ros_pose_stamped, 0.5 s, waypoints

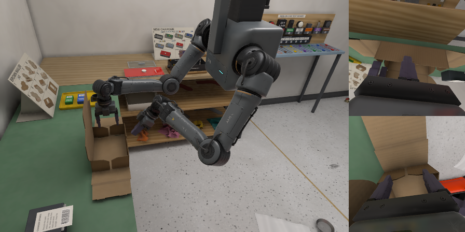R 593 -121 904, -3 1 -100, -100 2 3, 81. L 469 -11 911, 62 -6 -78, 9 100 -1, 0. Base. Camera 547 899 1632, -24 -79 -56, -96 26 5
right_pose: {position: {x: 0.5929, y: -0.1209, z: 0.9041}, orientation: {x: 0.701, y: -0.713, z: -0.012, w: 0.008}}
right_gripper: {position: 0.0809}
left_pose: {position: {x: 0.4690, y: -0.0111, z: 0.9113}, orientation: {x: 0.041, y: 0.942, z: -0.018, w: 0.331}}
left_gripper: {position: 0.0000}
base: {forward: 0.0000, left: 0.0000, turn_left: 0.000}

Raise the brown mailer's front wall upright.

right_pose: {position: {x: 0.5896, y: -0.1192, z: 0.9009}, orientation: {x: 0.702, y: -0.712, z: -0.003, w: 0.004}}
right_gripper: {position: 0.0804}
left_pose: {position: {x: 0.4719, y: 0.1124, z: 0.9225}, orientation: {x: 0.011, y: 0.965, z: -0.004, w: 0.263}}
base: {forward: 0.0000, left: 0.0001, turn_left: 0.000}
